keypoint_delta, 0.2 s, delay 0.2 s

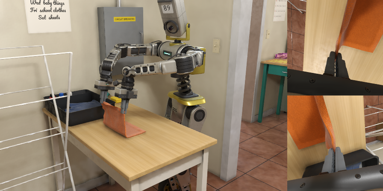R -245 476 1520, -17 98 -13, -78 -21 -59, 4. L -110 476 1342, -16 98 -13, 78 21 59, 4. Base. Camera 631, 0 28 96, 100 1 0

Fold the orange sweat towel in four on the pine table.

R500500500496499498503501504 L500500500497499497504501502
